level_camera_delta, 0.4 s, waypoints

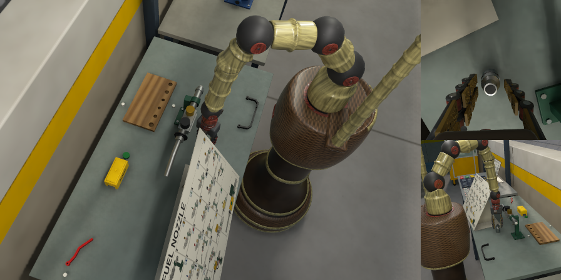R 118 1493 755, 0 100 0, -83 0 55, 51. Base. Camera 1556, 8 89 45, 100 -9 0

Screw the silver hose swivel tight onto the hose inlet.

R500514500500500500478 B500500501
